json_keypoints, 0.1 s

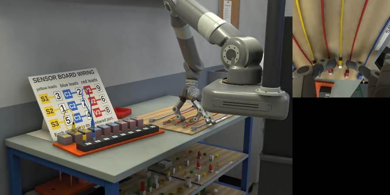R 359 -350 22, 2 26 -97, -98 17 3, 24, tips 0 -25 158, 30 125 157, 0 22 160, -30 124 157. Base. Camera -159 1385 506, 38 -90 -20, -92 -39 1
{"arm": {"points": [356.9, -381.8, 138.3, 380.5, -354.2, 21.9, 337.5, -346.7, 23.1], "thumb": [0.0, -24.6, 158.1], "index": [30.3, 124.9, 156.8], "middle": [0.0, 22.4, 160.4], "ring": [-30.3, 124.5, 157.0]}, "base": [0.0, 0.0, 0.000]}

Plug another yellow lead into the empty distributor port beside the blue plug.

{"arm": {"points": [356.9, -381.1, 128.9, 380.4, -353.6, 12.4, 337.5, -346.3, 13.6], "thumb": [0.0, -24.8, 158.2], "index": [30.3, 124.2, 157.0], "middle": [0.0, 22.6, 160.4], "ring": [-30.3, 124.6, 156.9]}}
